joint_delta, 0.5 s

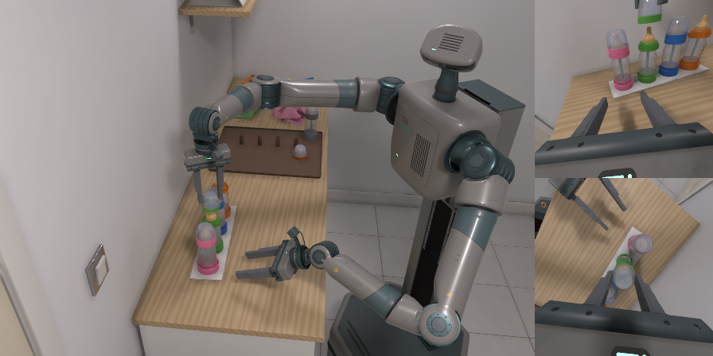R joints 94 19 -84 64 -90 98 137, 747 -128 220, 0 0 -100, 100 -1 0, 51. L joints 37 32 -55 111 20 -44 31, 689 29 58, 71 -56 -42, -61 -79 0, 76. Torso joints 736. Base. Camera 1009 1047 1111, -29 -77 -57, -94 35 1

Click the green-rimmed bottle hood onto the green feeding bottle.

R484503495504491485500499 B500500500
